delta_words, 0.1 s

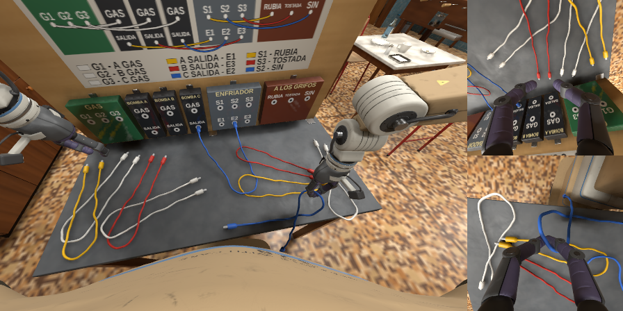R 258 464 188, 3 99 -12, -98 0 -22, 0, tips 0 -4 145, 0 5 147. L -363 325 246, 4 98 20, -99 0 17, 27, tips 0 22 146, 0 -22 147. Base. Head 0 54. Camera 569, 0 81 58, 100 0 0

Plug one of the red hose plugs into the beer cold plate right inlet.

R left 14 up 36 near 1 ccw 2 open 1t500527482i500459467 L right 0 tipaway 0 open 1t500501500i500500499 B500500500 E500500
